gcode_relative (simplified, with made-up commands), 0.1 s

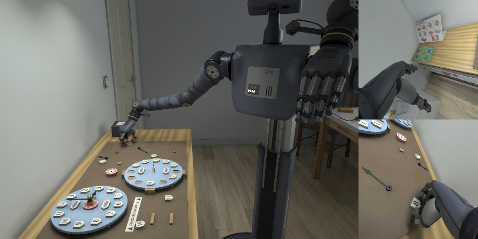R 210 -744 28, 0 0 -100, 100 0 0, 19, tips 17 24 106, 17 71 108, 7 44 74, -10 40 66, -21 39 59. L 475 268 456, 0 0 -100, -100 0 0, 96, tips 15 12 123, 21 -106 124, 4 -106 125, -12 -107 122, -28 -104 102. Base. Camera 1042 403 607, -71 -64 -30, -66 75 -2

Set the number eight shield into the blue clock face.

T1 G91 G1 X0.0 Y0.4 Z-3.7 A0.0 B0.0 C0.0 S15.2
T1 M100 (thumb) 0.1 4.1 0.0
T1 M100 (index) 1.3 -4.9 0.0
